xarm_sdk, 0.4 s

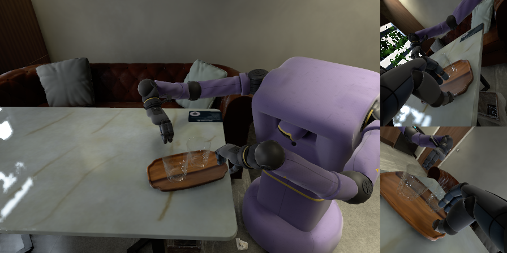R 708 -274 103, 12 26 -96, 29 91 28, 29, tips 17 15 106, 26 60 106, 7 60 106. L 645 -36 86, -1 -29 -96, 7 95 -29, 28, tips 17 -18 106, 26 -62 106, 7 -62 106. Camera 1122 317 596, -57 -63 -53, -74 68 -1
right.set_servo_cartesian([708.1, -273.9, 103.1, 163.7, 1.9, 161.9])
right.set_gripper_position(296)
right.move_thumb(16.9, 15.5, 105.6)
right.move_index(26.3, 59.8, 105.9)
right.move_middle(7.2, 59.8, 105.9)
left.set_servo_cartesian([645.3, -36.3, 86.2, -162.9, 0.4, 176.0])
left.set_gripper_position(293)
left.move_thumb(16.8, -18.2, 105.8)
left.move_index(26.3, -62.2, 106.2)
left.move_middle(7.2, -62.2, 106.2)

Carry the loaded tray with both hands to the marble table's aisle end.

right.set_servo_cartesian([718.9, -289.0, 64.9, 161.1, 0.7, 161.3])
right.set_gripper_position(286)
right.move_thumb(17.0, 18.0, 105.8)
right.move_index(26.3, 61.5, 106.3)
right.move_middle(7.2, 61.5, 106.3)
left.set_servo_cartesian([661.6, -51.2, 59.6, -160.8, -0.1, 169.4])
left.move_thumb(17.0, -18.8, 105.1)
left.move_index(26.3, -62.3, 106.1)
left.move_middle(7.2, -62.3, 106.1)
